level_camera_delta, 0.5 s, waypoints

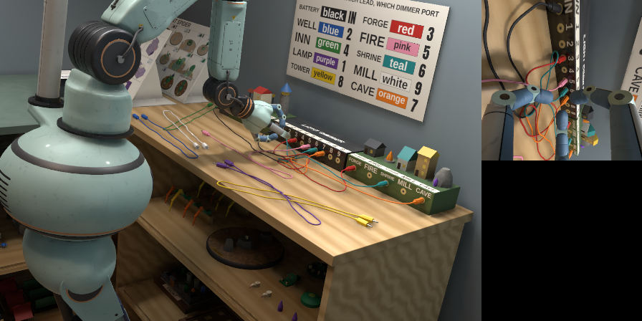R 173 465 1538, 75 50 44, 63 -73 -25, 28, tips 0 -22 133, 19 11 132, -19 11 132. Base. Camera 539, 4 34 94, 99 -11 0

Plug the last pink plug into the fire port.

R421487538483439521499t500500500i501501500m500500500 B500500500
